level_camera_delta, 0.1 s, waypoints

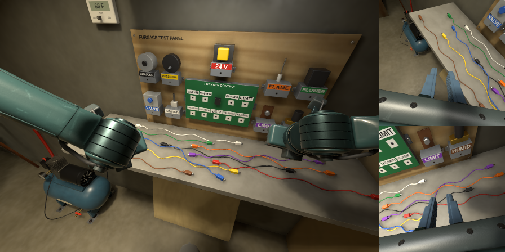R 265 300 335, 23 70 67, 94 2 -34, 20. L -189 301 298, -37 71 60, 86 1 52, 21. Base. Head 0 35. Camera 479, 0 58 82, 100 0 0

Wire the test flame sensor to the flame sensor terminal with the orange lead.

R500500500 L500500500 B527526455 E499500
